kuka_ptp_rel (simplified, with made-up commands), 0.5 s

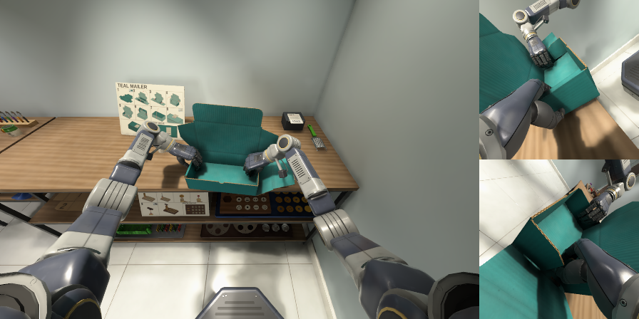R joints 12 50 -32 57 60 -80 -79, 597 -59 20, 22 5 -97, -2 100 4, 0, tips 19 46 123, 18 59 126, 3 52 124, -12 46 119, -27 54 109. L joints 22 70 -40 22 82 -96 -100, 608 215 46, -1 -14 -99, 5 99 -14, 4, tips 15 -43 121, 20 -61 125, 4 -62 125, -12 -64 121, -27 -68 109. Torso joints 532. Base. Head 0 45. Camera 112 -1 596, 71 0 -70, 0 -100 0

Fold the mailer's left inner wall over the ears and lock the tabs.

R: PTP_REL {A1 0.53, A2 0.97, A3 0.32, A4 3.28, A5 -0.10, A6 -2.73, A7 2.69}
R: SET_thumb({thumb_x -2.1, thumb_y -10.2, thumb_z 6.8})
R: SET_index({index_x -0.2, index_y 5.1, index_z 2.9})
R: SET_middle({middle_x -0.2, middle_y 2.1, middle_z 1.0})
R: SET_ring({ring_x -0.2, ring_y 1.3, ring_z 0.7})
R: SET_little({little_x 0.4, little_y 1.3, little_z 0.0})
L: PTP_REL {A1 6.43, A2 -9.27, A3 -1.72, A4 16.00, A5 0.70, A6 6.74, A7 -2.25}
L: GRIP(0.1)
L: SET_thumb({thumb_x -0.9, thumb_y 9.2, thumb_z 5.4})
L: SET_index({index_x 0.3, index_y -5.8, index_z 2.4})
L: SET_middle({middle_x -0.3, middle_y -1.1, middle_z 1.3})
L: SET_little({little_x 0.0, little_y -1.4, little_z 0.0})
SET_base({forward 0.0, left 0.1, turn_left 0.11})
